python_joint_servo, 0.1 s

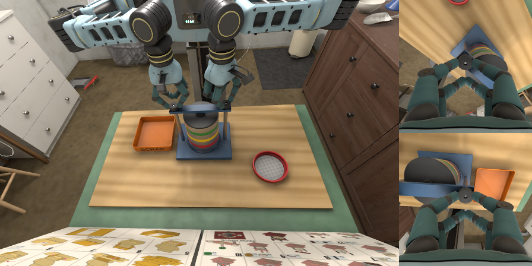R joints 91 33 -79 102 -87 100 -24, 451 -90 1020, 0 0 -100, 7 -100 0, 19, tips 19 -17 130, 19 18 130, -19 5 126, -19 -5 126. L joints 94 26 -83 96 -85 98 25, 456 54 1022, -1 0 -100, 70 -72 0, 19, tips 18 17 130, 19 -18 131, -19 -5 126, -19 5 126. Torso joints 689. Base. Camera 853 37 1404, -58 -9 -81, -3 100 -9
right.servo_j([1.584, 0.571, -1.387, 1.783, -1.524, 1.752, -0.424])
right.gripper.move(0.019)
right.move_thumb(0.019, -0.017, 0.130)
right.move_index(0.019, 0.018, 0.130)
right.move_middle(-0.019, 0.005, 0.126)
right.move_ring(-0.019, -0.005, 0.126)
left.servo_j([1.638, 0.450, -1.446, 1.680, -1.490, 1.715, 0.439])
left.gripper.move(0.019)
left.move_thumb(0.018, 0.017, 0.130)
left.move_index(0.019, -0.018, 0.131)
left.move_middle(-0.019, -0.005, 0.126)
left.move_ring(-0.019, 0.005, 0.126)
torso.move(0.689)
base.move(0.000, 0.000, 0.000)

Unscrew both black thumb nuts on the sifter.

right.servo_j([1.577, 0.597, -1.374, 1.783, -1.532, 1.768, -1.089])
right.gripper.move(0.004)
right.move_thumb(0.019, 0.008, 0.117)
right.move_index(0.019, -0.020, 0.108)
right.move_middle(-0.019, -0.017, 0.111)
right.move_ring(-0.019, 0.017, 0.111)
left.servo_j([1.648, 0.422, -1.459, 1.629, -1.489, 1.704, 1.053])
left.gripper.move(0.005)
left.move_thumb(0.018, -0.008, 0.117)
left.move_index(0.019, 0.021, 0.106)
left.move_middle(-0.019, 0.019, 0.110)
left.move_ring(-0.019, -0.019, 0.110)
